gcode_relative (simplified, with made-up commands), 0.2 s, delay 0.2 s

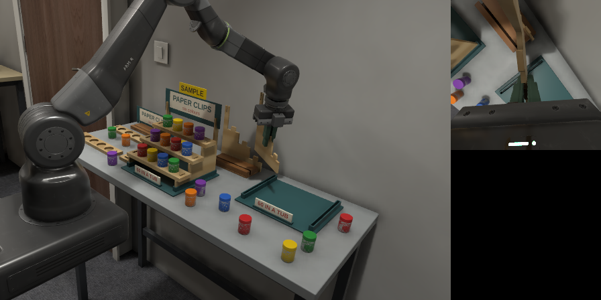R 629 -202 975, 11 13 -98, 84 -54 2, 6. Base. Camera -256 -732 1358, 73 57 -38, 64 -76 9

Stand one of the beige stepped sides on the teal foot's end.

G91 G1 X-3.8 Y-33.1 Z-2.2 A0.0 B0.2 C-7.9 S0.0
